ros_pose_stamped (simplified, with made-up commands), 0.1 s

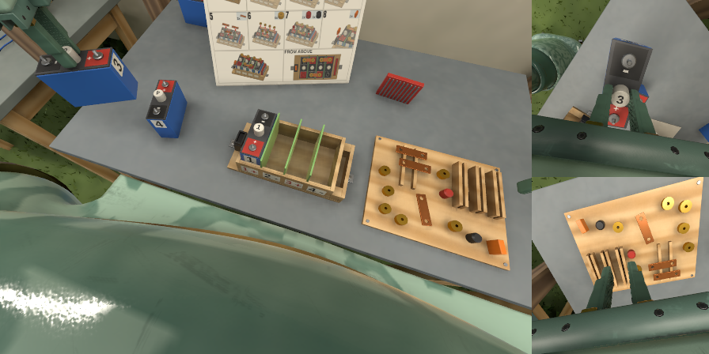R 371 -370 172, 0 0 -100, -1 100 0, 22. L 329 459 242, 0 0 -100, 89 46 0, 23. Base. Head 19 68. Camera 118 19 499, 36 12 -92, 32 -95 0
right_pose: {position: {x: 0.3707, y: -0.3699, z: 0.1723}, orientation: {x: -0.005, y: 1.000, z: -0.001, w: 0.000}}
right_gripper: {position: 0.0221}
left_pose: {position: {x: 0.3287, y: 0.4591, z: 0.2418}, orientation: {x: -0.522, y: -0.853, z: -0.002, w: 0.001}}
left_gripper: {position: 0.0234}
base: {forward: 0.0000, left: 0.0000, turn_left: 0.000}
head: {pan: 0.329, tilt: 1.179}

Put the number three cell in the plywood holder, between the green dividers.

right_pose: {position: {x: 0.3702, y: -0.3705, z: 0.1722}, orientation: {x: -0.005, y: 1.000, z: 0.000, w: 0.001}}
left_pose: {position: {x: 0.3380, y: 0.4052, z: 0.2574}, orientation: {x: -0.625, y: -0.781, z: -0.002, w: 0.001}}
left_gripper: {position: 0.0000}
base: {forward: 0.0000, left: 0.0002, turn_left: 0.000}
